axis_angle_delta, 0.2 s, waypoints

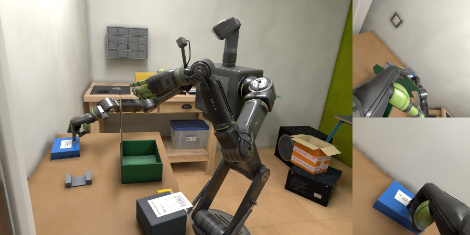R 674 -324 57, 32 -9 -94, 91 -23 34, 0, tips 21 44 80, 17 47 124, 6 44 75, -10 40 66, -22 39 60. L 495 47 393, -7 -99 -14, -91 1 41, 96, tips 15 12 123, 21 -106 124, 4 -106 125, -13 -107 122, -28 -104 102. Base. Camera 928 815 547, -57 -76 -32, -81 58 5

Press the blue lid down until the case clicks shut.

right position: -0.3 0.2 -2.4; rotation: 0.55 0.60 0.58 0.9; thumb: 0.1 0.0 0.0; index: 0.0 0.1 0.1; middle: 0.0 -0.1 0.1; ring: 0.0 0.0 0.0; little: -0.1 -0.1 0.1
left position: 0.0 0.0 0.0
